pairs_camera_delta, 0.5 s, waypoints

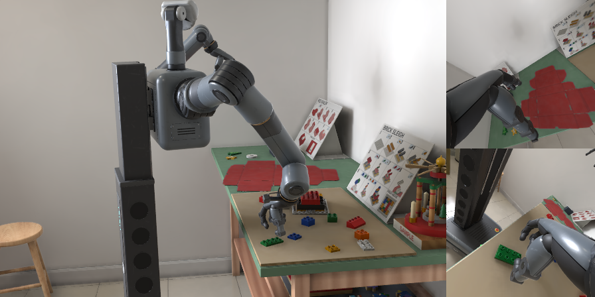R 153 253 1618, 2 97 26, -35 -24 91, 25, tips 17 18 108, 27 75 109, 6 44 75, -13 40 67. L 15 -310 2331, 3 98 21, -96 9 -26, 96, tips 17 13 122, 29 -106 123, 6 -107 125, -18 -107 121. Base. Camera 629, -3 -98 -21

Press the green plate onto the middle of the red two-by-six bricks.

R: position x=-2 y=+6 z=-2 rotation rx=-0.3 ry=-0.2 rz=+0.0 grip=+1 thumb thumb_x=+0 thumb_y=-1 thumb_z=+0 index index_x=+0 index_y=+0 index_z=+0 middle middle_x=+0 middle_y=+0 middle_z=+0 ring ring_x=+0 ring_y=+0 ring_z=+0 | L: position x=+0 y=+0 z=+1 | base forward=+0 left=+0 turn_left=+0.1
